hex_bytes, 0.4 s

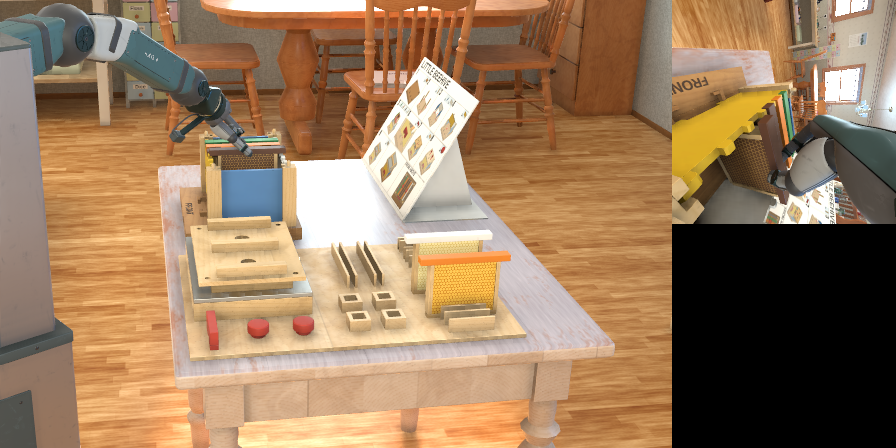R -172 641 2028, 63 76 15, -20 -2 98, 6, tips 16 33 124, 16 63 125, 7 45 63. Base. Camera 804, 1 37 93, 100 -2 0

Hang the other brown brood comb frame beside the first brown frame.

8348018127EB81980BFFF8087F1807800800800800800800800800800
